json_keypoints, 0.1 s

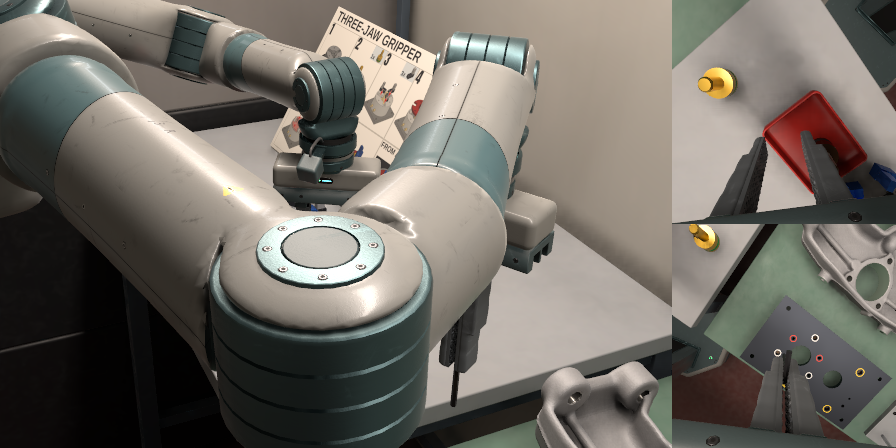R 349 -493 237, 0 0 -100, 29 -96 0, 4. L 456 -143 102, -1 1 -100, -74 67 1, 40. Base. Camera -148 -961 735, 53 70 -48, 80 -60 1
{"right": {"points": [349.8, -493.0, 357.5, 345.9, -481.3, 237.5, 352.9, -504.7, 237.5]}, "left": {"points": [457.1, -143.8, 222.1, 433.9, -122.6, 102.4, 478.7, -163.0, 101.8]}, "base": [0.0, 0.0, 0.000]}

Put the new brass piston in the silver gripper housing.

{"right": {"points": [349.7, -492.8, 357.8, 346.5, -483.2, 237.8, 352.3, -502.3, 237.8]}, "left": {"points": [460.5, -204.2, 218.0, 438.1, -183.6, 98.1, 483.0, -224.0, 97.9]}}
